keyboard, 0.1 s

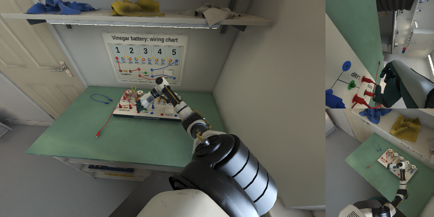R -161 538 535, -74 62 27, -34 0 -94, 12, tips 17 28 106, 17 66 108, 6 44 74, -10 41 65, -22 39 59. Base. Head -45 45. Camera 1483, 1 72 70, 100 -1 0

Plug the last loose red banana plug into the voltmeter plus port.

> d1 r1 s1 x1
